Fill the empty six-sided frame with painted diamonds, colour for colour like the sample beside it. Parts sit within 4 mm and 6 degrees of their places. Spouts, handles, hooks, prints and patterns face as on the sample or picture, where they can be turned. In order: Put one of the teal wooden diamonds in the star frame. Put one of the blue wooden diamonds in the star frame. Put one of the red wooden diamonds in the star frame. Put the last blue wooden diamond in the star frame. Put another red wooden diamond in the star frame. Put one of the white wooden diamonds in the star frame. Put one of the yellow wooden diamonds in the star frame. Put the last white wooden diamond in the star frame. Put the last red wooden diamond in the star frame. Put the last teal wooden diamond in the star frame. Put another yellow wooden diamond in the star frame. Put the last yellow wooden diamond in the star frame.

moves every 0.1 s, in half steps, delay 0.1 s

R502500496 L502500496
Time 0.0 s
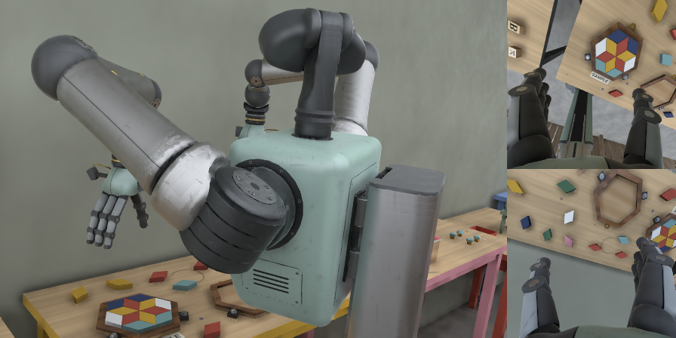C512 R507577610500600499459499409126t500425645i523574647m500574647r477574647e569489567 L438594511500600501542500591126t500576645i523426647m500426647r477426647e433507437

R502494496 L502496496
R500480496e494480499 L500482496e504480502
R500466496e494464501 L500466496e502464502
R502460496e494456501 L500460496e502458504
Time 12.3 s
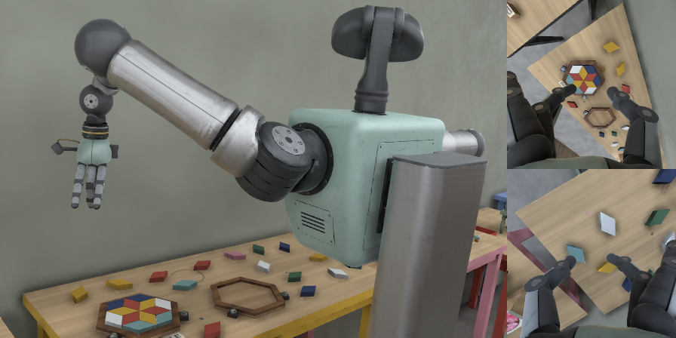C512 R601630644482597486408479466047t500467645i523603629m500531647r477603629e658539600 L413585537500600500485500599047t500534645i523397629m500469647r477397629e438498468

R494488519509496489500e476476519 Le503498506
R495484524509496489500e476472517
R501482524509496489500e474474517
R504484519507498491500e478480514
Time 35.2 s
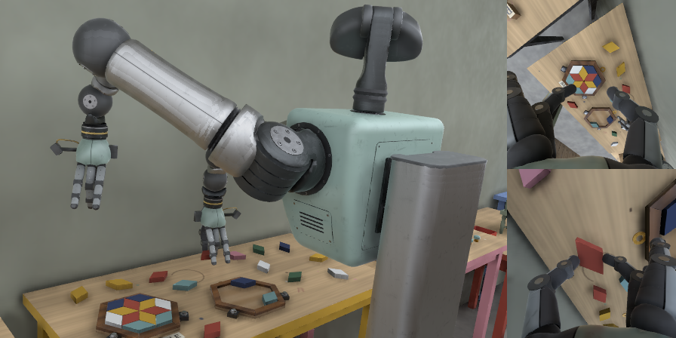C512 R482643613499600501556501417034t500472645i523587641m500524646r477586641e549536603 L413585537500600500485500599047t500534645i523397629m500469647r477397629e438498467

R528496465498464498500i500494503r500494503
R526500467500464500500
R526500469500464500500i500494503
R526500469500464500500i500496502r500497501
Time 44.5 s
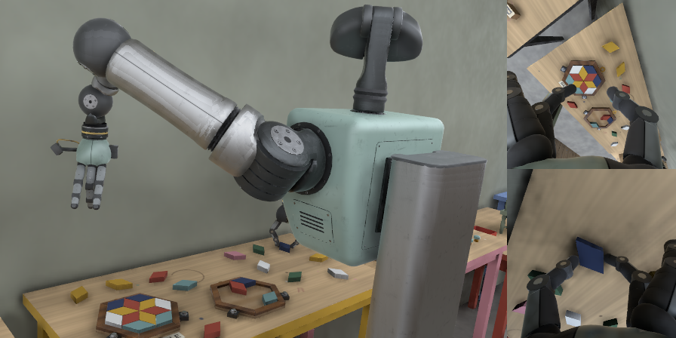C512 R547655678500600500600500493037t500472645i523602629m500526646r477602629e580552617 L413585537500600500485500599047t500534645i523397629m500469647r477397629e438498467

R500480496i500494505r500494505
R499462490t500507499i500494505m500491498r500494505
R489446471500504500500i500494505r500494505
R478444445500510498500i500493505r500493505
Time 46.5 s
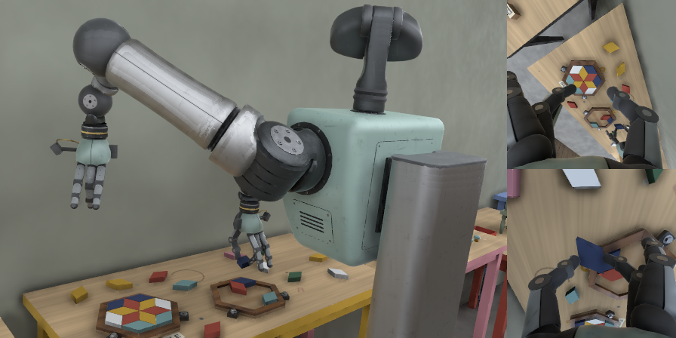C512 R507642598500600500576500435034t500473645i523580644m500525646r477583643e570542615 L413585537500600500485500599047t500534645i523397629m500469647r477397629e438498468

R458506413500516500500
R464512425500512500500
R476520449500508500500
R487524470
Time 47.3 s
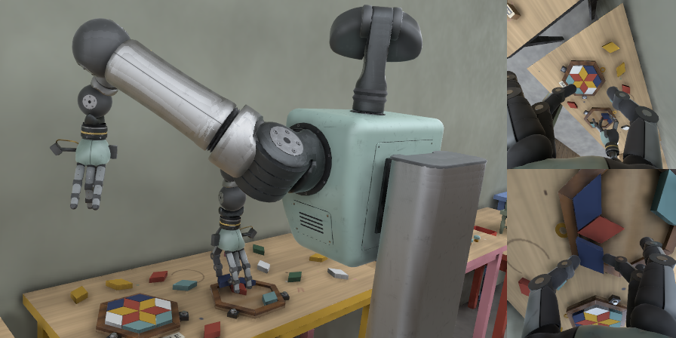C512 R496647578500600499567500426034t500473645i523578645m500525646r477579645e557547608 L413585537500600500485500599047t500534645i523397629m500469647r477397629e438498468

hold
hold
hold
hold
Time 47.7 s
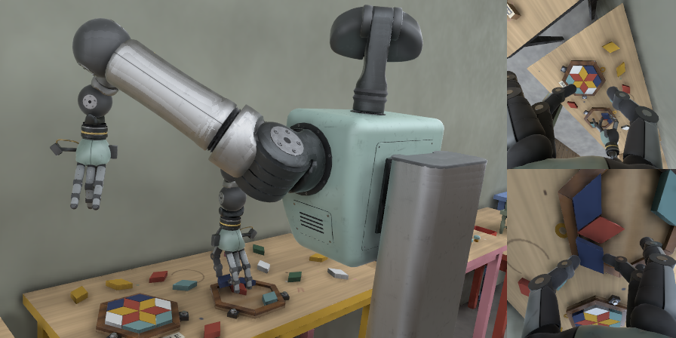C512 R496647578500600499567500426034t500473645i523578645m500525646r477579645e557547608 L413585537500600500485500599047t500534645i523397629m500469647r477397629e438498468

R504502502502500500500
hold
R504502500
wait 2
R500506500
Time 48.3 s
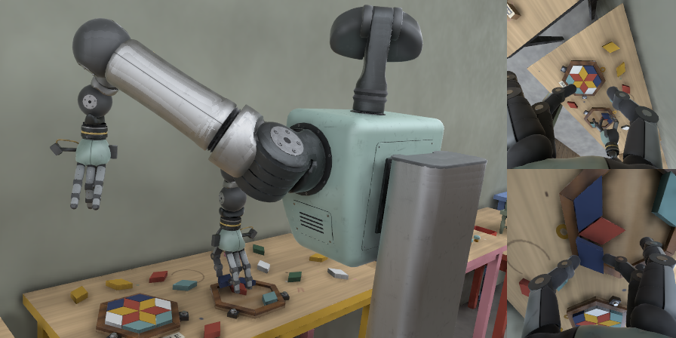C512 R497647578500600500568500426034t500473645i523578645m500525646r477579645e557546608 L413585537500600500485500599047t500534645i523397629m500469647r477397629e438498468

R498510500500498500500
R500514500
R502514500
R502510500
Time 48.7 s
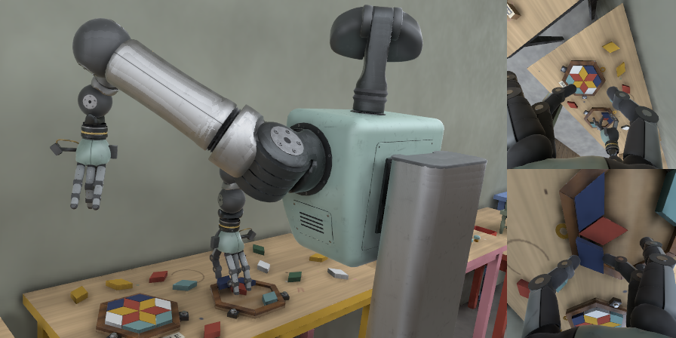C512 R496650578500600500568500427034t500473645i523578645m500525646r477579645e556548607 L413585537500600500485500599047t500534645i523397629m500469647r477397629e438498468

hold
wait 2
R502502500
hold
hold
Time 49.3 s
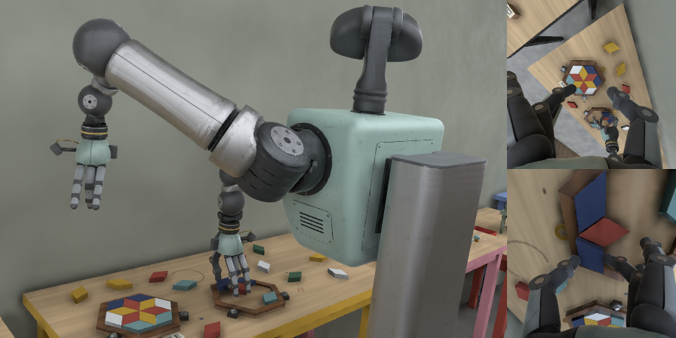C512 R496650579500600500568500427034t500473645i523578645m500525646r477579645e556548607 L413585537500600500485500599047t500534645i523397629m500469647r477397629e438498468

hold
R506502499
R508502497
R508504499
hold
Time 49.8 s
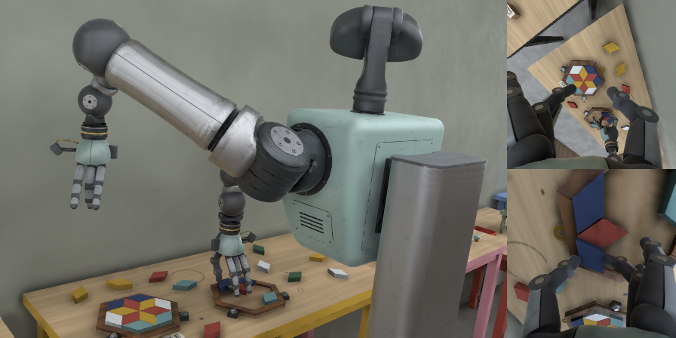C512 R497651578500600500568500427034t500473645i523578645m500525646r477579645e557548607 L413585537500600500485500599047t500534645i523397629m500469647r477397629e438498468

R502508500
R502510500
hold
hold
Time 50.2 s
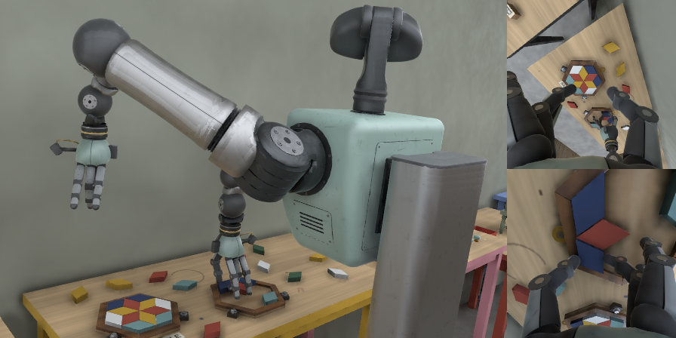C512 R497652578500600500568500427034t500473645i523578645m500525646r477579645e556549607 L413585537500600500485500599047t500534645i523397629m500469647r477397629e438498468

R502502498
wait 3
R502502502t500503499m500495499
Rt500501500m500499500
R502502502t500499500m500501500
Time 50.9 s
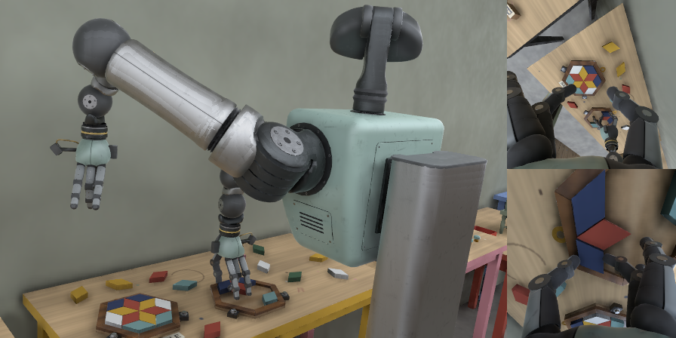C512 R497652579500600500568500427034t500473645i523578645m500525646r477579645e556549607 L413585537500600500485500599047t500534645i523397629m500469647r477397629e438498468

R500502502
Rt500498500m500501500
R502496500t500497500m500501500
R502480498t500495500m500504500
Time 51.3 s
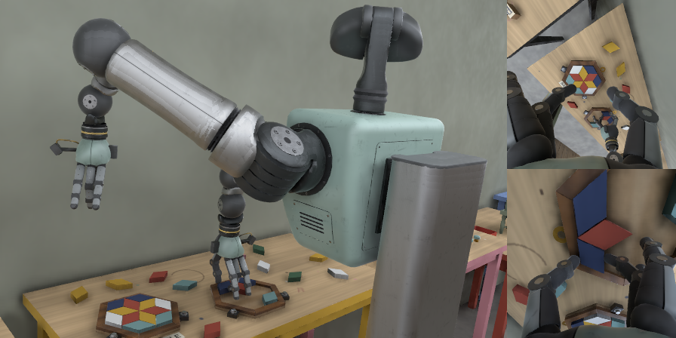C512 R496652579500600500568500427038t500472645i523578645m500527646r477579645e556549607 L413585537500600500485500599047t500534645i523397629m500469647r477397629e438498468

R501462490
R499458458500502500500i500509495r500509495e483462492
R497464425500504500500t500498500i500515491r500514492e460458477
R495480403500506500500i500517490r500517489e453478468
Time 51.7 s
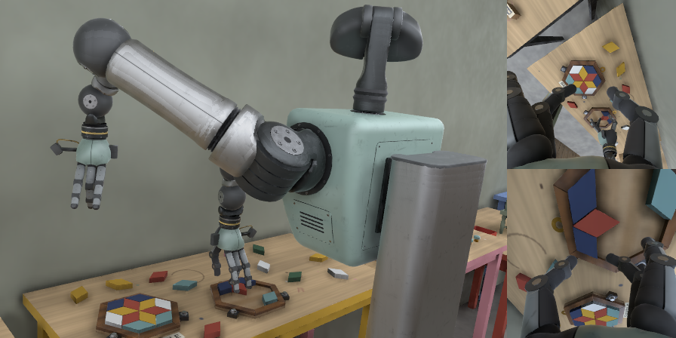C512 R496644570500600500567500426045t500468645i523585642m500531646r477586641e552542605 L413585537500600500485500599047t500534645i523397629m500469647r477397629e438498468

R494494393500508500500i500516490r500513491e443488457
R494500393500508500500i500511492r500510492e441486451
R494500395498508500500r500507495e442494447
R496502395498510500500i500504497e446508445
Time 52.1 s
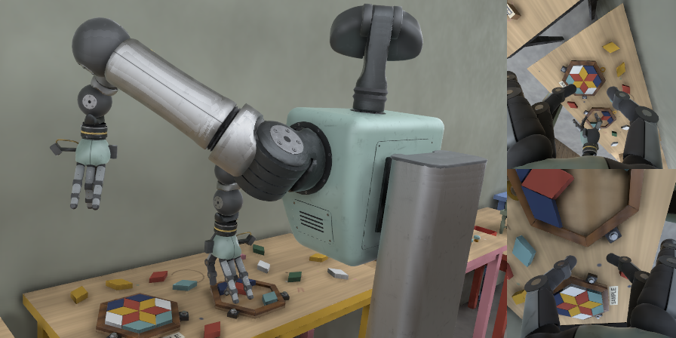C512 R494642547500600500562500422046t500467645i523600631m500531646r477600631e540541595 L413585537500600500485500599047t500534645i523397629m500469647r477397629e438498468

R496504395500510500500e443494435
R497510403500506500500r500501499e447492434
R496516415500504500500e457506439
R499528441i500501499
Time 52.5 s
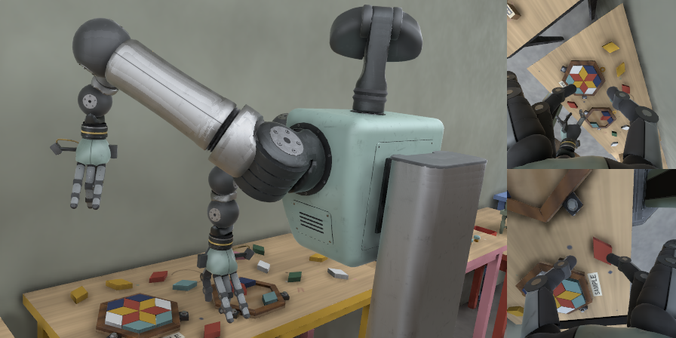C512 R493644526501600501558500419046t500467645i523601630m500531646r477602630e528542581 L413585537500600501485500599047t500534645i523397629m500469647r477397629e438498468

R501532470498502502500
R503522492
R504510500500500500500i500502498
R502504500
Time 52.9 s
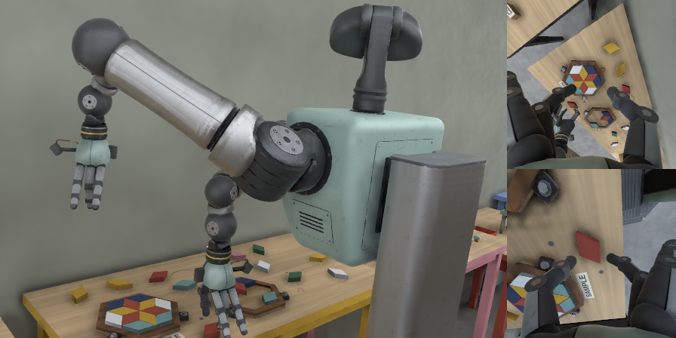C512 R492649522500600500557500418046t500467645i523601631m500531646r477602629e527545578 L413585537500600500485500599047t500534645i523397629m500469647r477397629e438498468

hold
hold
hold
R506516505t500501500i500502498m500499500
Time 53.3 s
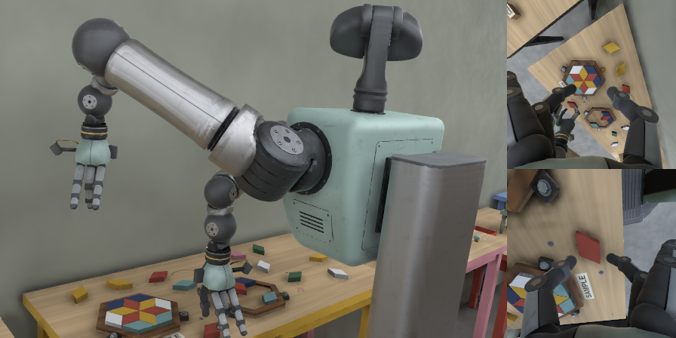C512 R492649521500600500557500418046t500467645i523601631m500531646r477602629e527545577 L413585537500600500485500599047t500534645i523397629m500469647r477397629e438498468

R507532509t500503499i500501499m500495499r500499501
R506532505t500501500i500502498m500499500r500501500
R502524502t500504500m500497500
R502514500t500504501m500496501
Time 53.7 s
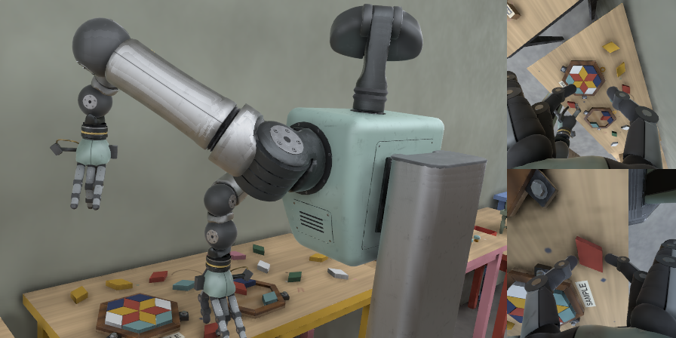C512 R493655523500600500557500418042t500469644i523600631m500529646r477603629e527549577 L413585537500600500485500599047t500534645i523397629m500469647r477397629e438498468

hold
Rt500501500m500499500
R502498500t500504499i500501499m500494498r500499500
R502480500t500507498i500497502m500490497r500496504
